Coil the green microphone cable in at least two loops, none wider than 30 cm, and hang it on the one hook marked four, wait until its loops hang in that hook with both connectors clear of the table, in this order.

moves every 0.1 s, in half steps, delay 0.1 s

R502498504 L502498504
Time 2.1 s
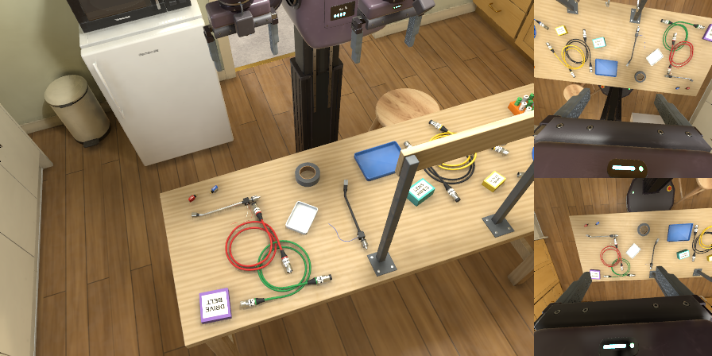C555 R472636423500600500595500532110e434574490 L542641428500600500405500468110e586562502

B500498500
B499492501
B499484502
B498477503
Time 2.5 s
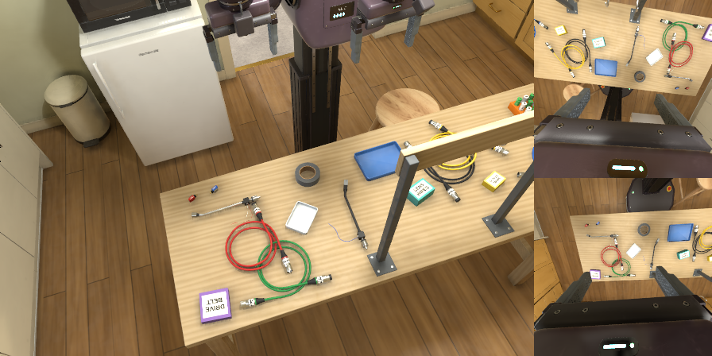C555 R471636423500600500595500532110e433574489 L541641428500600500405500468110e584562502

B497470503
B497463504
B497457504
B496453505
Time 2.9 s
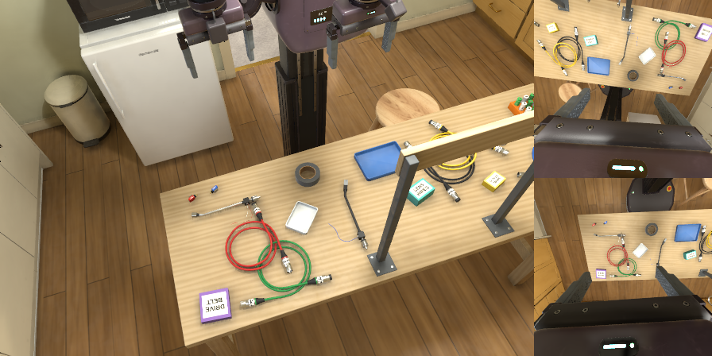C555 R457636419500600500594500533110e421574485 L528641424500600500406500467110e572562499

B496450506
B496448506
B496447506
B496446506
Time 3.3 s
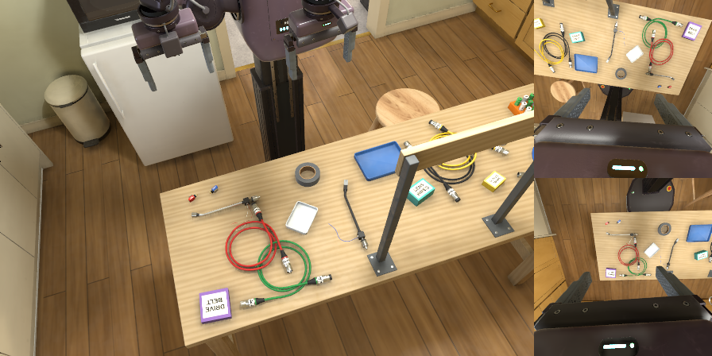C555 R437636412500600500594500535110e400574478 L507641418500600500406500465110e551562495

B496447506
B496449505
L502500504 B496453505
B496457505
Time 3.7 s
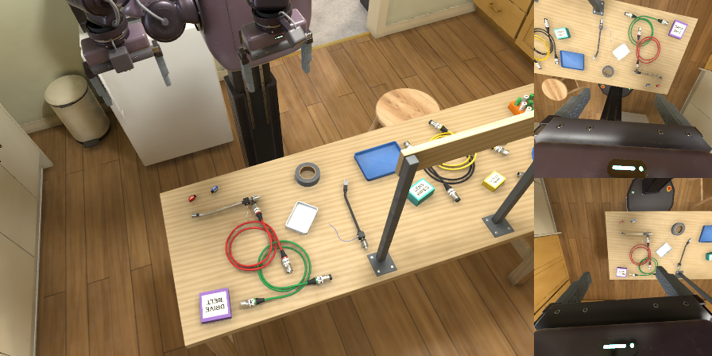C555 R415636404500600500593500536110e378574470 L485641412500600500407500464110e528562489

R505498505 B497462504
B497467503
B498474503
B499482502
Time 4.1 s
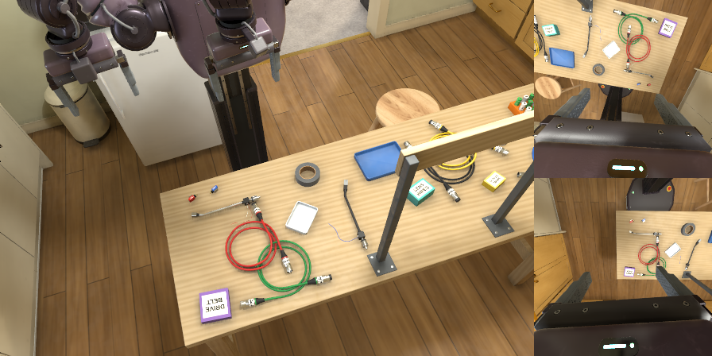C555 R401636399500600500593500537110e361574464 L471641408500600500407500462110e512562485

B499490501
hold
hold
hold
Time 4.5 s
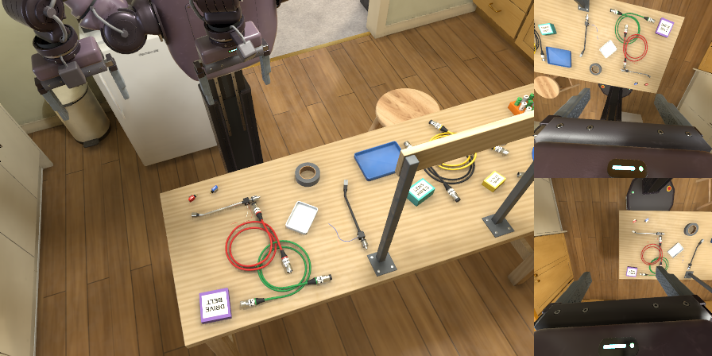C555 R398636398500600500593500538110e356574462 L468641407500600500407500462110e507562484

hold
hold
hold
hold
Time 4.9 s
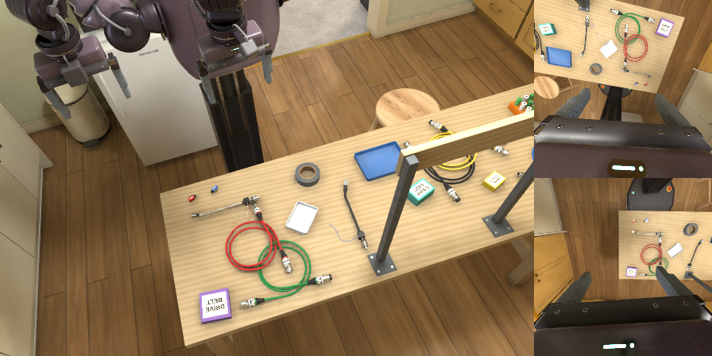C555 R398636398500600500593500538110e357574462 L468641407500600500407500462110e507562484

hold
hold
R503500506 L503500506
R500510504e501510496 L500510504e498512496
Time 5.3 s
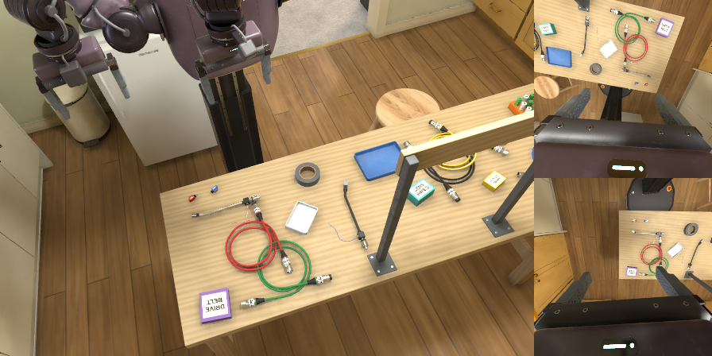C555 R398636398500600500593500538110e356574462 L468641407500600500407500462110e507562484

R500524502e501524496 L500524502e498526496
R500536502e500536496 L500536502e498538496
R500546502e495544495 L500546502e499542494
R502548504e495546495 L500550504e499544494
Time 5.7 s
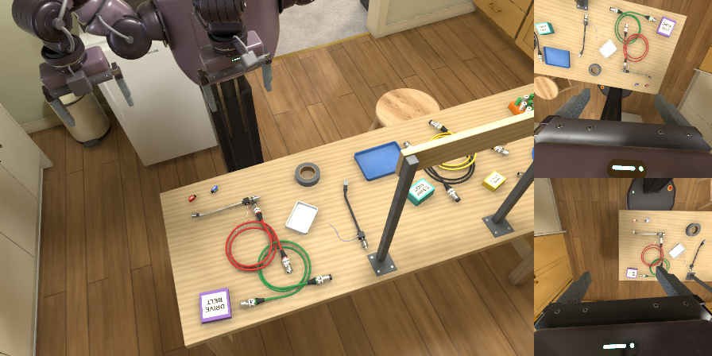C555 R398643398500600500593500538110e356579461 L468648407500600500407500462110e507567483

R502544504e498542496 L502546504e500542496
R502538504e500540498 L502538504e500540496
R502534504e502538498 L502534504e498540498
R500536504e504538498 L500536504e498540498
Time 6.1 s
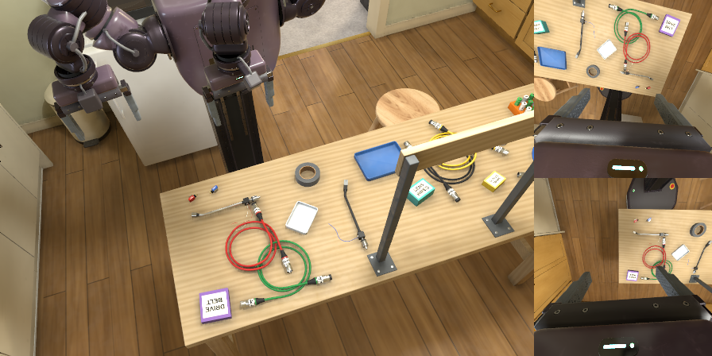C555 R398653398500600500593500538110e355589461 L468658407500600500407500462110e507576483

R500538504e502538498 L500538504e498540496
R500538504e502538498 L500538504e498540496
R502532502e504536500 L502532504e498540498
R502520504e510528503 L502522504e496536502
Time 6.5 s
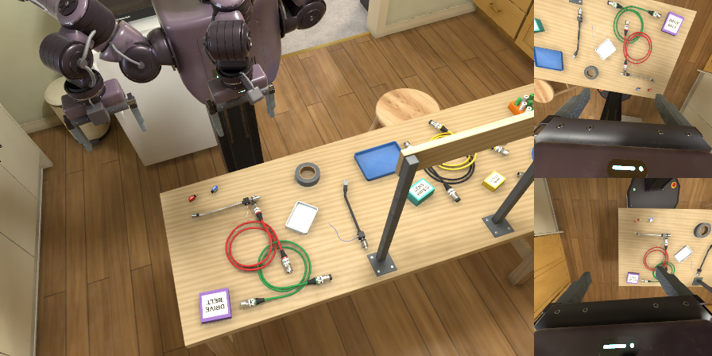C555 R398662398500600500593500538110e355598461 L468667407500600500407500462110e507585483

hold
R500500504
hold
hold
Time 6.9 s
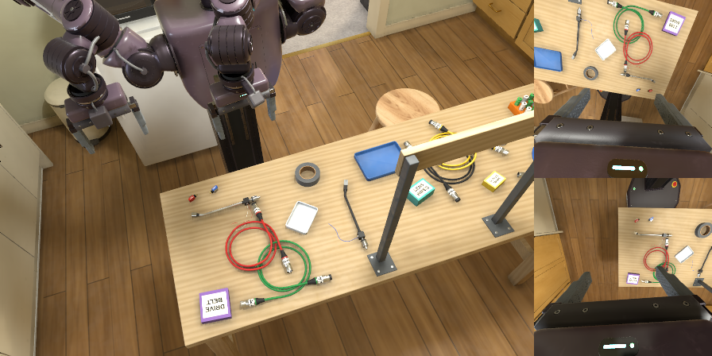C555 R398663398500600500593500538110e357601462 L468669407500600500407500462110e507590484

hold
hold
hold
R500498500500498496500
R497498494499494492500
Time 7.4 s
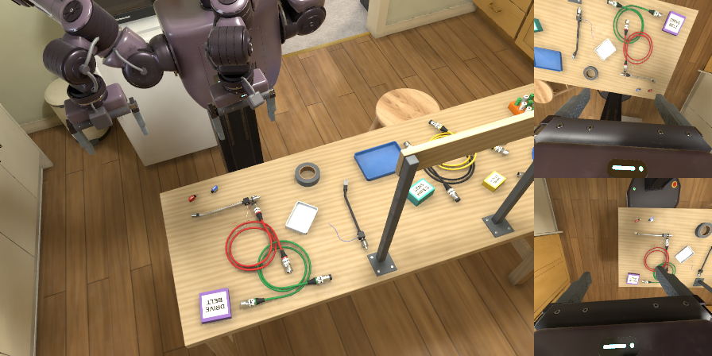C555 R398664398500600500593500538110e356601462 L468669407500600500407500462110e507590484

R493500491499492490500
R490502487497490488500
R488502483496486484500
R488502481496482480500e464534486
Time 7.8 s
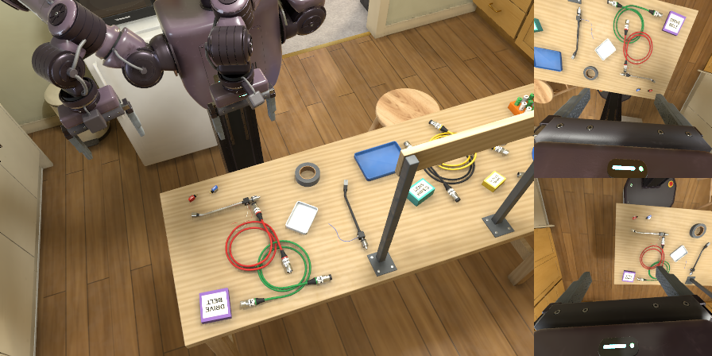C555 R396664395508600499590493543110e353604462 L468669407500600500407500462110e507590484

R487506477493482479500e460540483
R484512472493480477500e460544483
R482516470491476475500e459548481
R484522466489474475500e459554477
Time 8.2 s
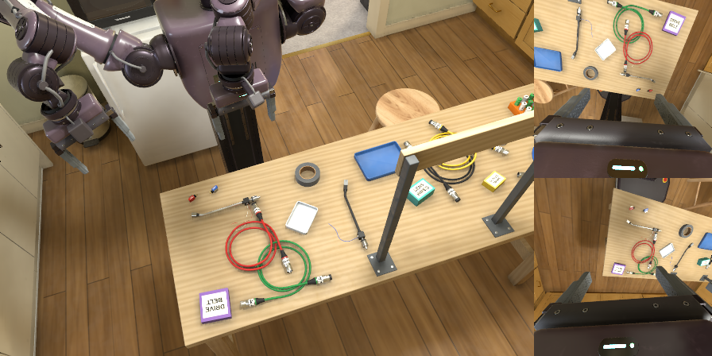C555 R393666390525597498580481556110e344613459 L468669407500600500407500462110e507590484

R487528463489472473500e460560473
R489538463487470473500e464566468
R495546460485466474500e465572464
R503554459483464474500e470576457
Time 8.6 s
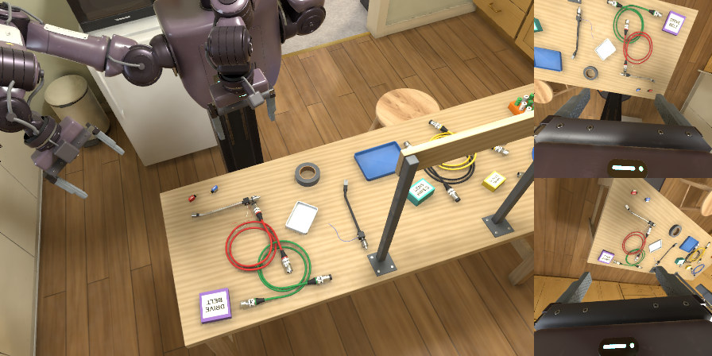C555 R389673381545589497561472574110e335626454 L468669407500600500407500462110e507590484

R513562458481464474500e478580452
R525570459479462474500e486580449
R535576461477460477500e495582442
R548580464475458479500e504582435
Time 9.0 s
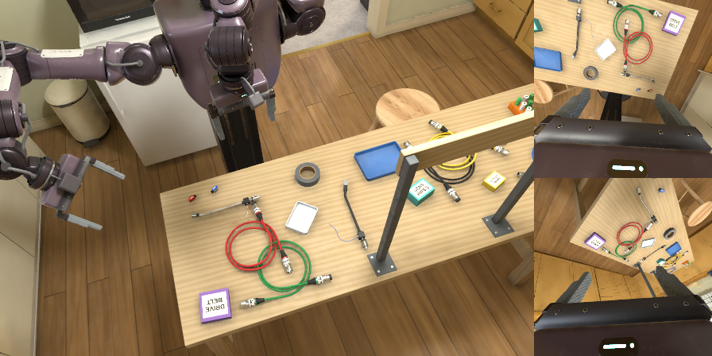C555 R392687371563578501530474592110e330644443 L468669407500600500407500462110e507590484

R563584470473456481500e516576432
R577586474472454483500e525572428
R588586481470450484500e537568427
R597586488468448486500e547558424
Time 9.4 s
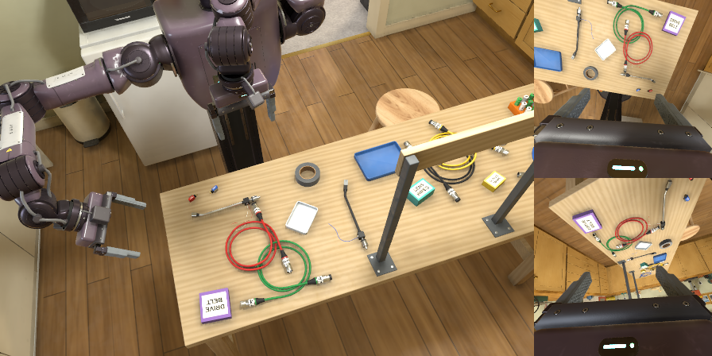C555 R405706363572568510494491599110e333661428 L468669407500600500407500462110e507590484

R604582493464446488500e557550422
R607580503465444490500e567544423
R606576511463442495500e574534428
R602570513461442495500e578522432
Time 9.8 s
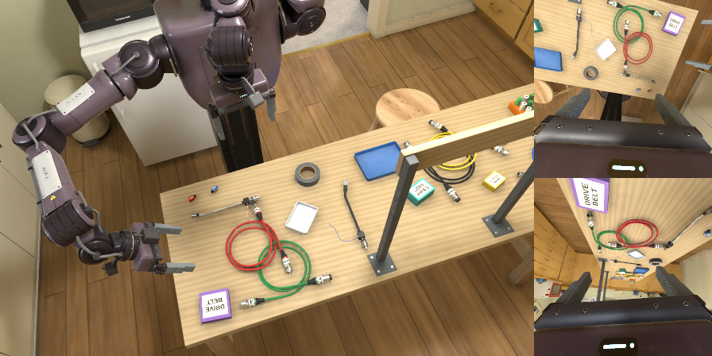C555 R428725361572565525453518587110e345673411 L468669407500600500407500462110e507590484

R597566516461440497500e585512437
R589562519460438499500e588504443
R581556518458438501500e588496449
R570550513460438501500e591486454
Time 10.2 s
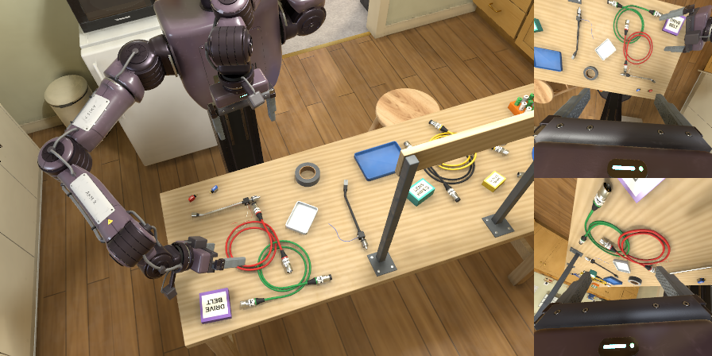C555 R450741363559573536421540547110e363676397 L468669407500600500407500462110e507590484

R560544509460438503500
R551538502460440505500
R542532497463440507500e588476477
R535526492463442509500e584468481
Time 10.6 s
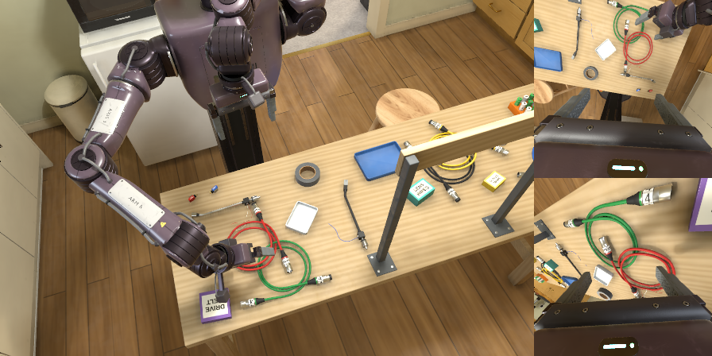C555 R463751365539585536411544492110e383673389 L468669407500600500407500462110e507590484

R528518484465446508500e577470488
R522512479467450508500e568472494
R517506476469452510500
R515500474473456511500
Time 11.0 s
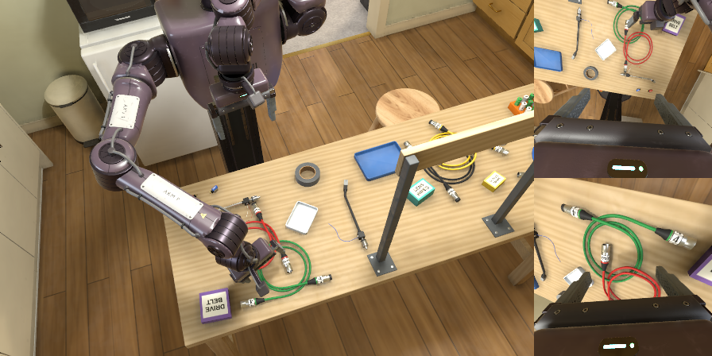C555 R470756361520595524422530445110e399666386 L468669407500600500407500462110e507590484

R513496474475462511500
R511494476477466511500
R509490477481472508500
R506490481485476508500
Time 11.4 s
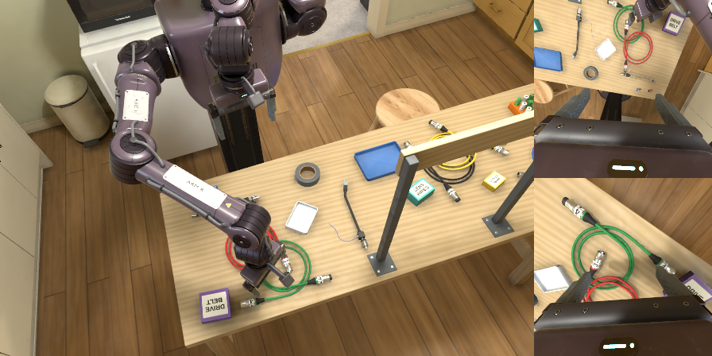C555 R473756354506599509442511419110e410661386 L468669407500600500407500462110e507590484

R504492485489482507500
R505494491493488505500
R501494496494494503500e512490502
R500496500
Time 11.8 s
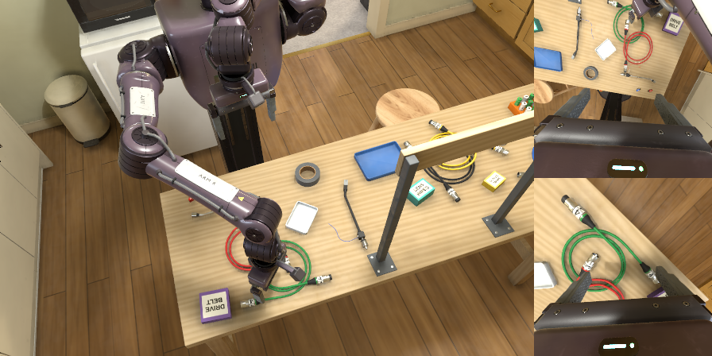C555 R474755350500600501454501411110e415658387 L468669407500600500407500462110e507590484

R500498502
hold
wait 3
R499498504
R499496506
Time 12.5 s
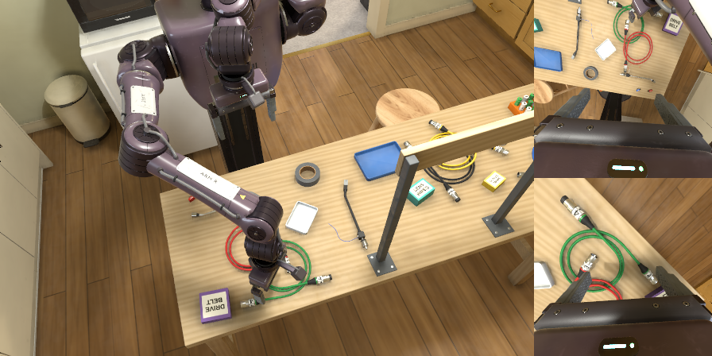C555 R474754350500600500455500411110e416657387 L468669407500600500407500462110e507590484

hold
R500498504
hold
hold
R500498502500500500496 L500518500498500498497
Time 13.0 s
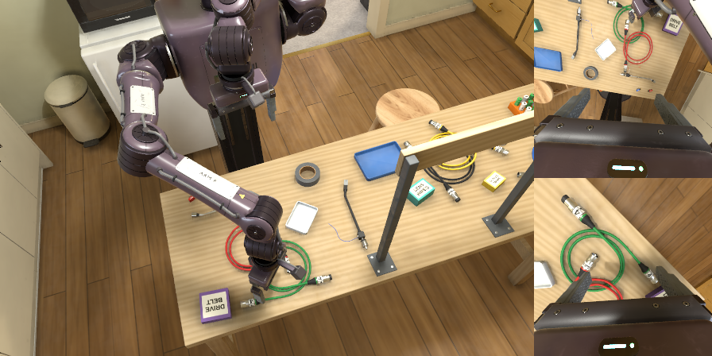C555 R474754350500600500455500411110e415657387 L468669407500600500407500462110e507590484

R500498502500500500483 L500540498496498499489
L501564494494496497500
R500500504500500500469 L503580492491496495483e501512460
L503592490489496495500e509520444
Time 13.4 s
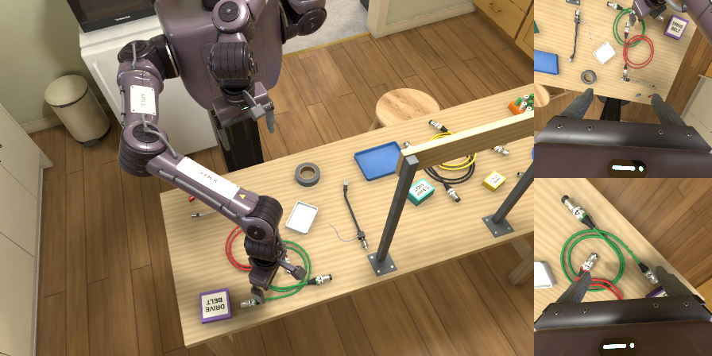C555 R474754350500600500455500411104e415657387 L468680405502600497408501460092e507591481

R498498502500498500469 L503598490489496495491e510526438
L501600490489496495500
R500498502500500500484 L501598490487494496492
R500498504 L503598490487494496500
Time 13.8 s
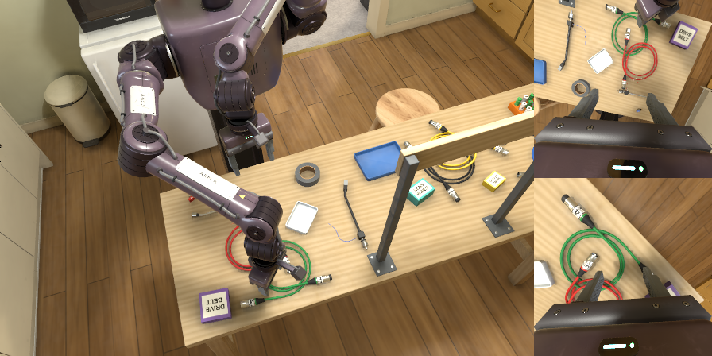C555 R474754350500600500456500410059e415657387 L469702402506599489410501457075e507596469

R500498504500500500486 L503598490487496496491e488544433
L503598490487496494500e491554429
R500498502500500500496 L503598490489496495492e496566424
L503598490489494495500e506580421
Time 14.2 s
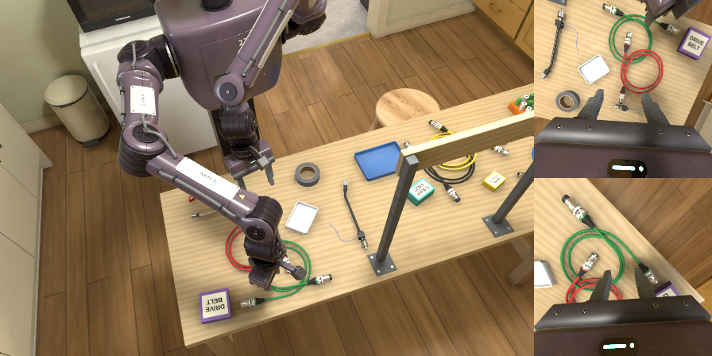C555 R474754350500600500456500410035e415657387 L469725399511598481411501454058e504605455

R500498504 L503598490487494496491e510592422
L503594490487496496500e513602430
L503584492489496495500e513600442
L503566494491496495500e511584458
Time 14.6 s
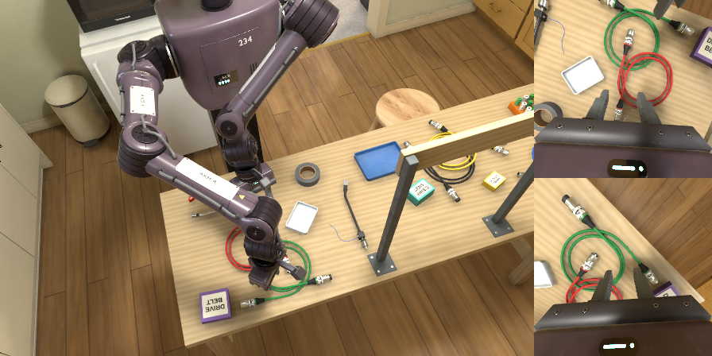C555 R474754350500600500456500410035e415657387 L469746397515595474413500450047e506624439

L501546496494498497500e507560475
L500524500e504534487
L502506502498500500497
hold
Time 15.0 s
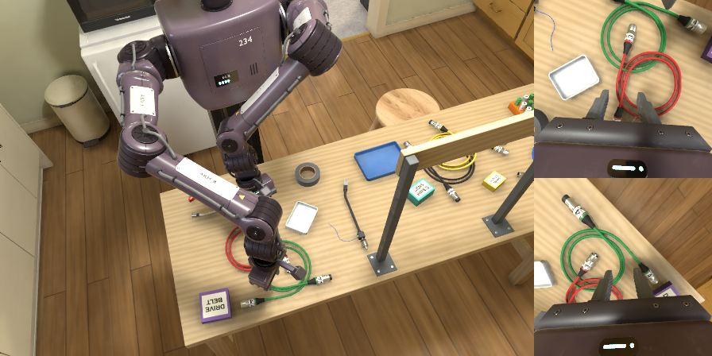C555 R474754350500600500456500410035e415657387 L469755395517594471414500449047e507637432

L500498502500500500500
L500498502
hold
hold
hold
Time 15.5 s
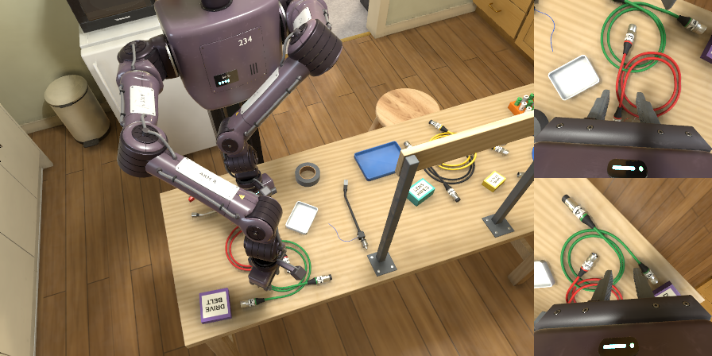C555 R474754350500600500456500410035e415657387 L469755395517594471414500449044e507637432

hold
L503498506
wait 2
L500498502
hold
R499500504
R497510504498502500500 L506508499e505516495
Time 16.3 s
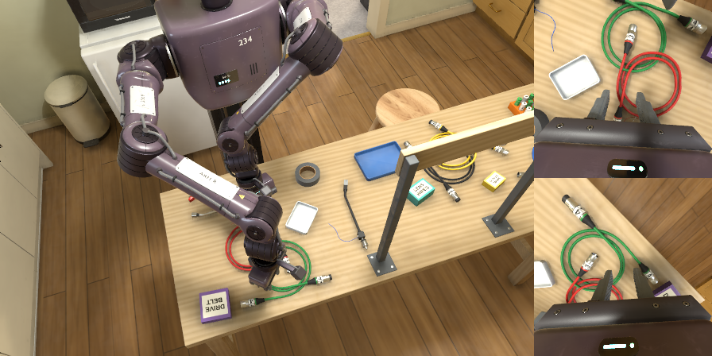C555 R474754350500600500456500410035e415657387 L469755396517594471414500449044e507637432

R497522506500504500495 L509520495500500500496e513528492
R495534509500504500500 L513532490e519540490
R493542509500504500493 L515538488e521552487
R493546507500504500500 L515540490e523556489
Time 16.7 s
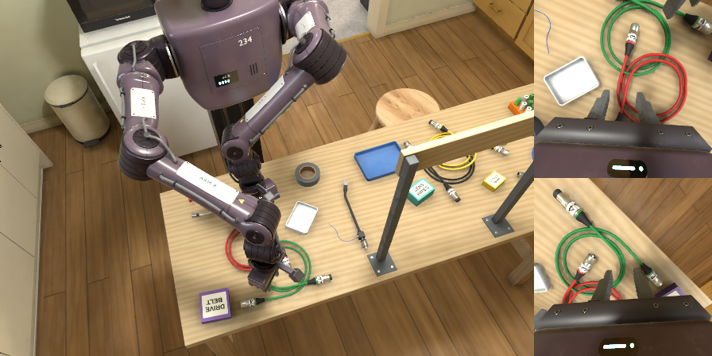C555 R473760351500600500453500412035e415660387 L471761394517594471414500449044e510642431

R495542507500504500500 L511540493e517552492
R497536506 L507534493e509540495
R499528504 L503526496e500528496
R499522504 L504520498e502522498
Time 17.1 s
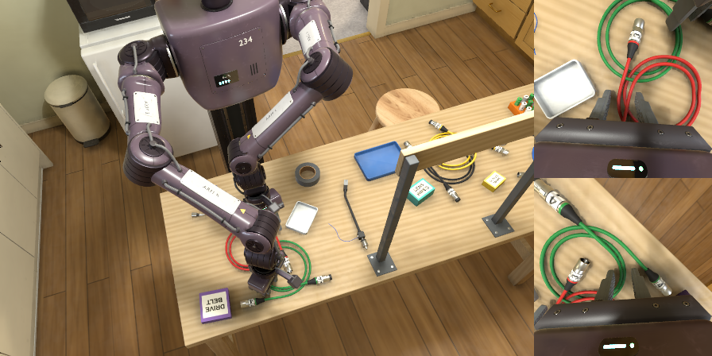C555 R472770352500600501451501413028e415665387 L474769391517594471414500449040e513653429

R500514502 L502514500e508522499
L502506500e506516499
R500502502
hold
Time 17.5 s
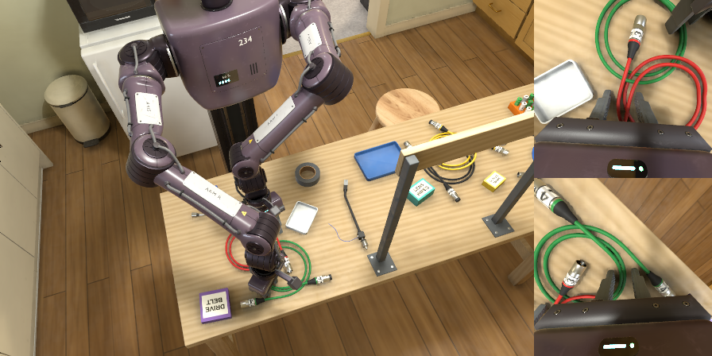C555 R472772352500600500451500413028e416667387 L474771391517594470414500449040e514656429

R500502502500500500472 L500502500500500500460
hold
hold
hold
hold
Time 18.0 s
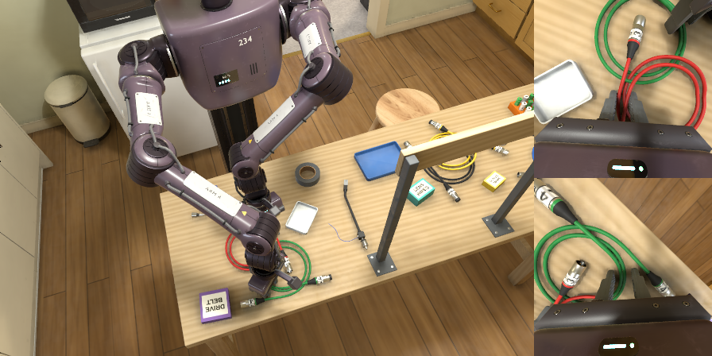C555 R472772352500600500451500413024e416667388 L474771391517594471414500449014e514657429

R500502504
hold
hold
hold
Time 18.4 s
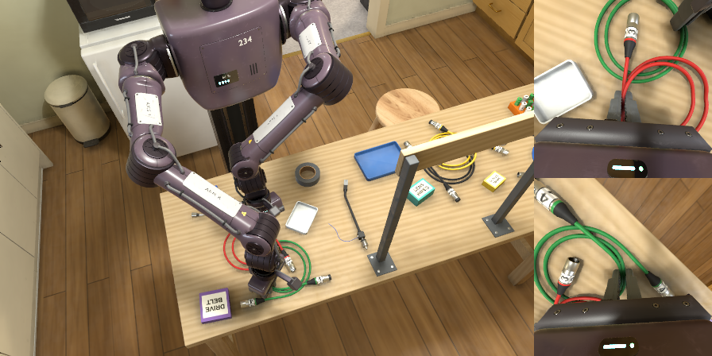C555 R472772352500600500451500413009e416667387 L474771391517594471414500449005e514656429

hold
R500492500500504500500
R499480492500508500500
R495464478500514500500
R492454471500516500500
R494448467500518500500
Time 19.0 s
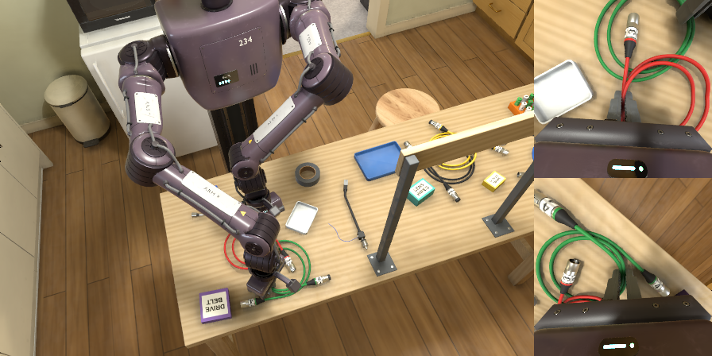C555 R471769349500600500446500416009e416666387 L474771391517594471414500449005e514656429

R494446467500520500500
R494444467500520500500
R492442469498520500500
R487440475498522500500
